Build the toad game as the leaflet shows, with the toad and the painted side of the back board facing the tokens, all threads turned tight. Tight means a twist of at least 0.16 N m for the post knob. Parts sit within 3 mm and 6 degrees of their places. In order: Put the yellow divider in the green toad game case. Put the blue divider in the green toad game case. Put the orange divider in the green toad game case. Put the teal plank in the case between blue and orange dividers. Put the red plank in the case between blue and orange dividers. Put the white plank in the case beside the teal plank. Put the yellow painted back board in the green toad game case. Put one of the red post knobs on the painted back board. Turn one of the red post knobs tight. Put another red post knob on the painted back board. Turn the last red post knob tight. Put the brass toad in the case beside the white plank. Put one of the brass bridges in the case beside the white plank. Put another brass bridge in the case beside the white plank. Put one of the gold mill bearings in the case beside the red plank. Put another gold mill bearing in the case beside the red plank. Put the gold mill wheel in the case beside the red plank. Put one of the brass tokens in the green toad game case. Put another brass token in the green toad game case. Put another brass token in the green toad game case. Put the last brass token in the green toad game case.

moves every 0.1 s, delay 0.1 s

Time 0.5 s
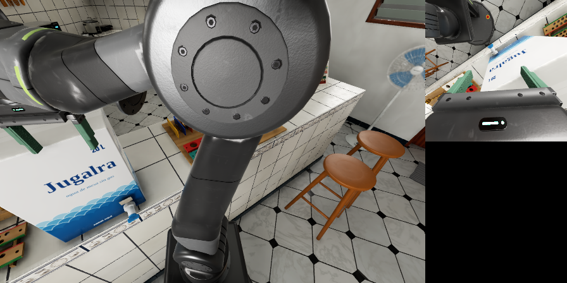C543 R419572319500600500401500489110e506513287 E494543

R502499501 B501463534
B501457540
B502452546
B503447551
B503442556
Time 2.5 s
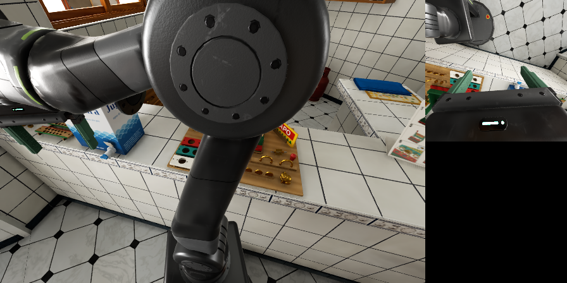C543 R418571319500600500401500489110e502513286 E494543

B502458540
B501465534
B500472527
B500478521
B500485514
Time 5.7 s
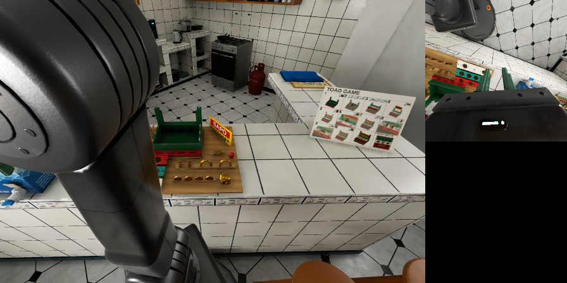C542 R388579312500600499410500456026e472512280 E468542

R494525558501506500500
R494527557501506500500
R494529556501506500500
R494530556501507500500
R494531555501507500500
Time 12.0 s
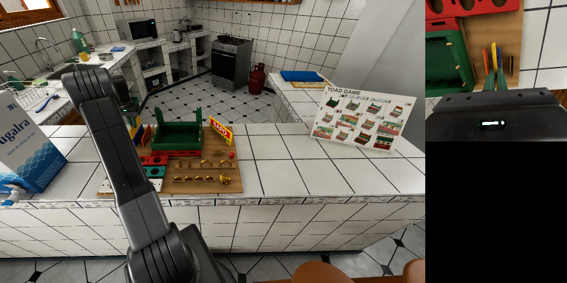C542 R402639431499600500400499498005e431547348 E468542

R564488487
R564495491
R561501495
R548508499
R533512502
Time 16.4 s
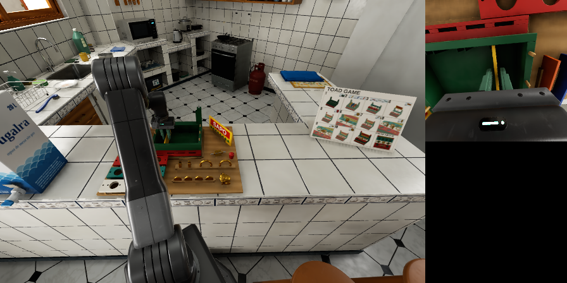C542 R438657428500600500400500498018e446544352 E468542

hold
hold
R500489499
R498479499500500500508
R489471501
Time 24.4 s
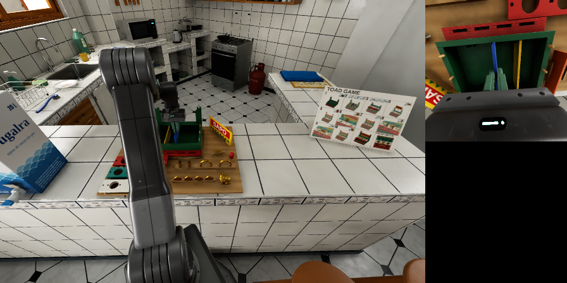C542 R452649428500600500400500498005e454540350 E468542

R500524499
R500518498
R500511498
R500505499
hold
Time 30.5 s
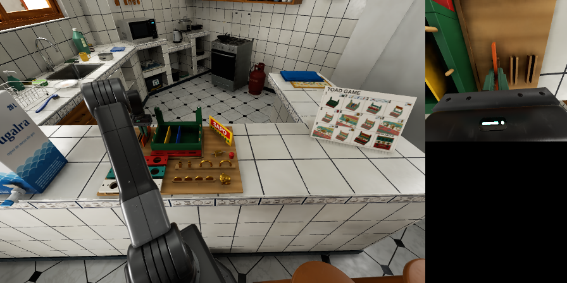C542 R404661438500600500400500498005e428560359 E468542

hold
hold
R500491499
R500483499
R501476497
R504473493
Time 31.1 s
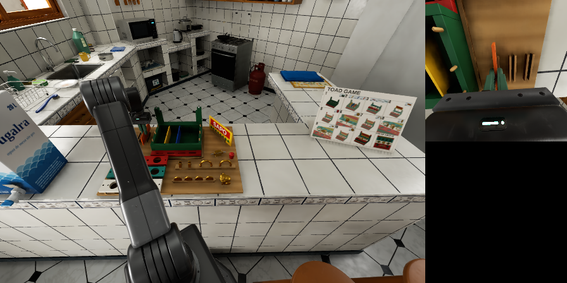C542 R404655438500600500400500498005e429558357 E468542

R513465485
R525459477
R538458473
R548464473
R557473477
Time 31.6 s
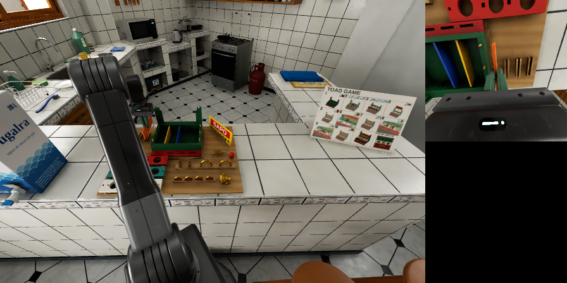C542 R416637429500600500400500498005e437544348 E468542

R562482482
R565492489
R566500496
R563510503
R558516509
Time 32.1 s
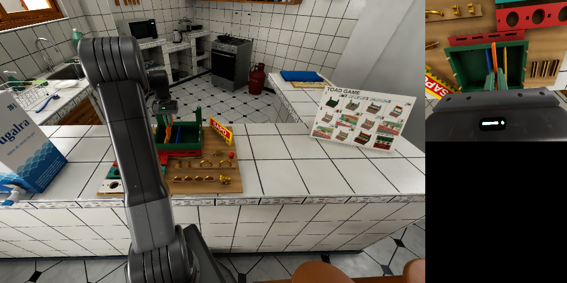C542 R449632423499600500400499498005e453532340 E468542

R546519512
R532517512
R517513507
R507507503
R502502500
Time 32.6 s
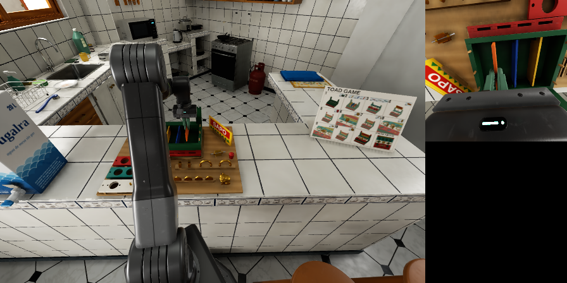C542 R467641428500600500400500498005e461537347 E468542

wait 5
R499499498
hold
hold
R499499499
hold
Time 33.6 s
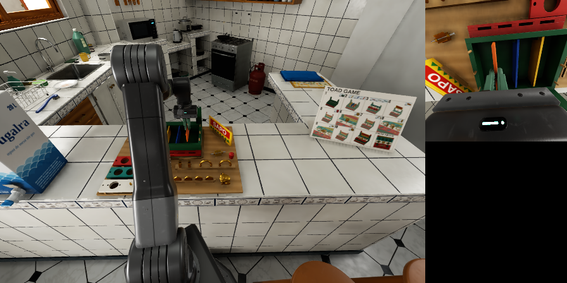C542 R468641428500600500400500498005e461537348 E468542

hold
hold
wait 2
R500501498
R500503498
R500504498
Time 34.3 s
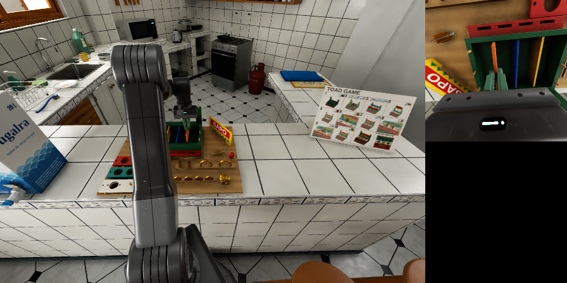C542 R467642428500600500400500498005e461537348 E468542

R500504498501500500500
R499504498
R499503499
hold
R500500499
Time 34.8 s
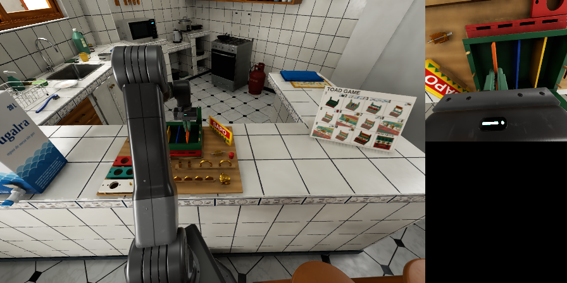C542 R467644428500600500400500498005e461538349 E468542

R500499498
hold
R500501498
R500510499
R500519499
R500524499
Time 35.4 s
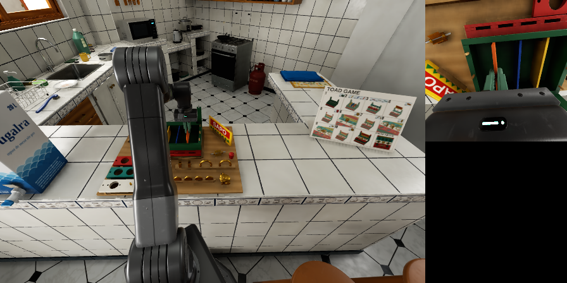C542 R467649428500600500400500498005e461539351 E468542

R499524498
R499518498
R500512498
R500505499
hold
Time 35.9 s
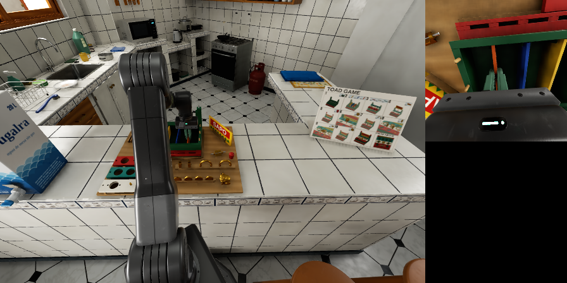C542 R467657428500600500400500498005e461543354 E468542

hold
R500500499500500500513
R500499499
hold
hold
hold
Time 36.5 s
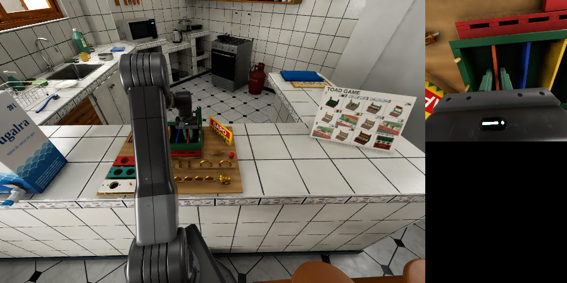C542 R467657428500600500400500498018e461543354 E468542

hold
hold
hold
hold
hold
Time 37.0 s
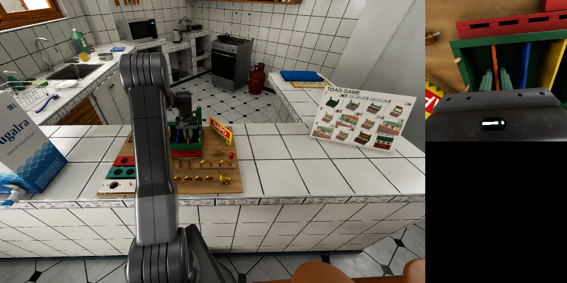C542 R467657428500600500400500498018e461543354 E468542

hold
hold
hold
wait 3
R499489498
R498479497500500500522
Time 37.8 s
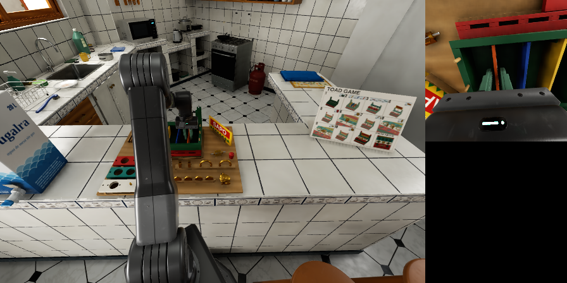C542 R467657428500600500400500498018e461543354 E468542

R491473490
R481476481
R468482469
R458489460
R454496456
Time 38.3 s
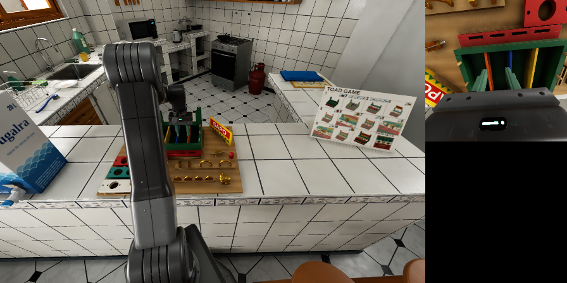C542 R460647421500600500400500498040e458535344 E468542

R454500455
R454504456
R454507456
R454511457
R455513457
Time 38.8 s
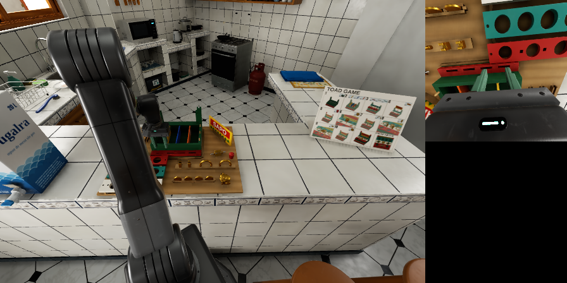C542 R435647398500600501400500498040e448527330 E468542

R457515459
R461517462
R470518470
R479517479
R489513489
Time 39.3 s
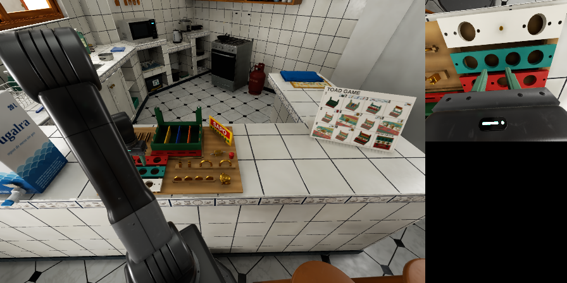C542 R414656379500600501400500498040e437527323 E468542

R496508496
R500503499
hold
hold
hold
hold
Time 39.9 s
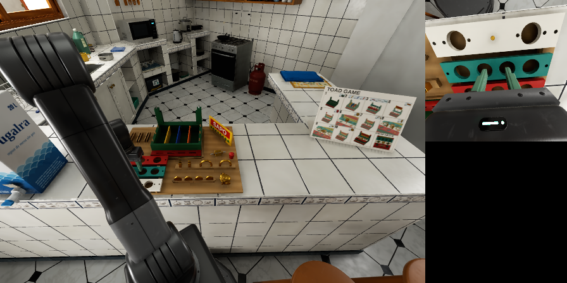C542 R411660376500600500400500498040e434528323 E468542

hold
R502499500
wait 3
R501504500
R501508500
R501511500
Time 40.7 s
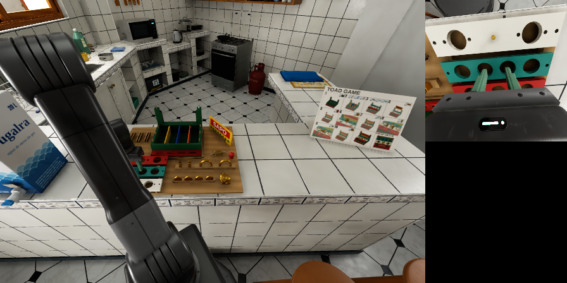C542 R411661376500600500400500498040e433529325 E468542

R501511499
R501508499
R501505499
R501502499
hold
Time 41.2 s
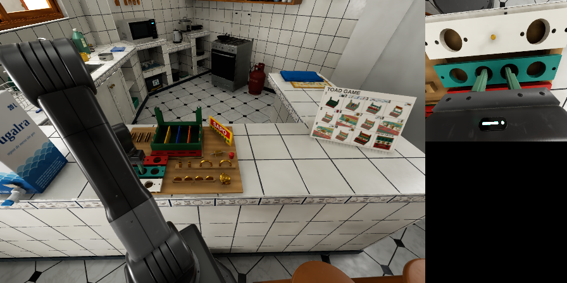C542 R412666376500600500400500498040e432531327 E468542

hold
R501499499500500500460
hold
hold
hold
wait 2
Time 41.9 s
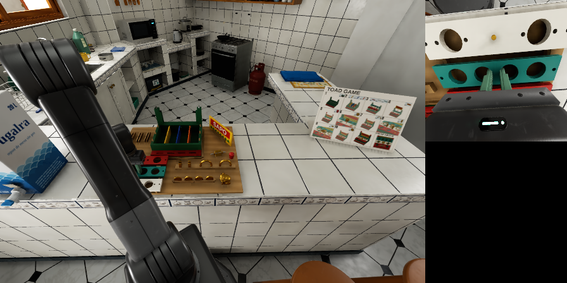C542 R412666376500600500400500498015e431531327 E468542

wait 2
R502491502
R506483507
R514474520
R521470532
R526469541
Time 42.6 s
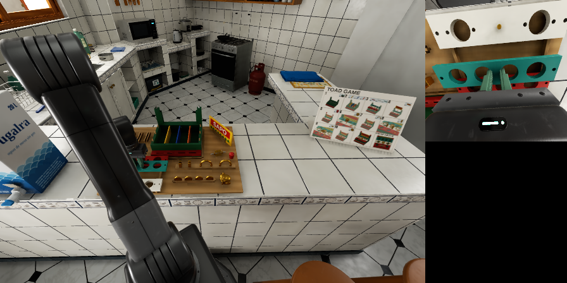C542 R417656384500600500400500498015e438528326 E468542

R529471546
R530473549
R531476550
R530480551
R530483552
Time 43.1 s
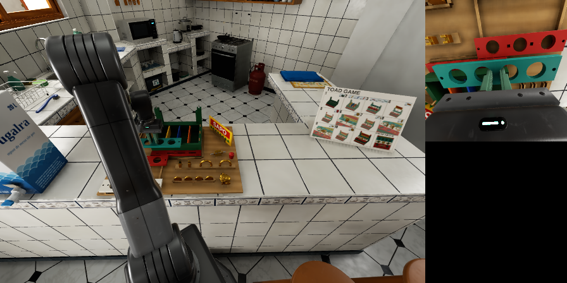C542 R432643410500600500400500498015e446531336 E468542

R531488552
R531492552
R530498551
R528504547
R522510536
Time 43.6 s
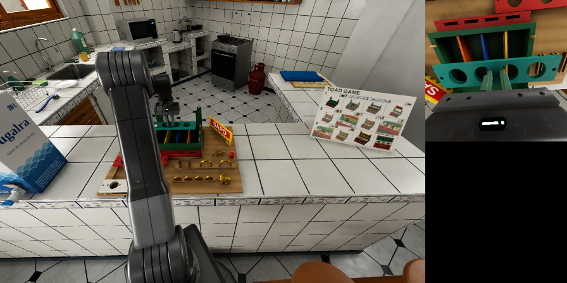C542 R448641438500600499400500498015e452544353 E468542

R515512525
R507509513
R503506504
hold
hold
